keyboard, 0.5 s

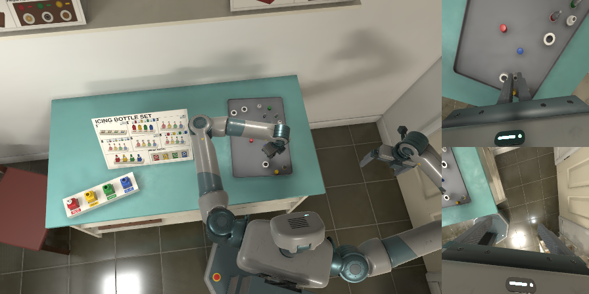R 674 1340 438, 0 100 0, 96 0 -27, 128. L 279 1593 584, 0 100 0, 80 0 60, 12. Base. Camera 1659, 2 93 36, 100 -2 0

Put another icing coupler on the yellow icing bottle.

R> a1 L> a117 r15 s15 q2 x12
